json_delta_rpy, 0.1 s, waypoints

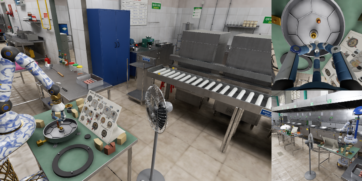R 298 -213 140, 1 -1 -100, 86 -51 1, 6, tips 0 -11 145, 10 5 145, -9 6 146. Base. Camera -374 -1114 880, 83 35 -44, 40 -92 3

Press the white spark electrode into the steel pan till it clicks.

{"arm": {"position": {"x": -31.8, "y": -43.8, "z": -27.0}, "rotation": {"roll": -1.5, "pitch": 0.4, "yaw": 0.0}, "grip": 0.22, "thumb": {"thumb_x": 0.0, "thumb_y": 26.0, "thumb_z": -18.0}, "index": {"index_x": -33.4, "index_y": -18.8, "index_z": -31.3}, "middle": {"middle_x": 33.4, "middle_y": -19.2, "middle_z": -31.5}}, "base": {"forward": 0.3, "left": 0.3, "turn_left": 0.0}}
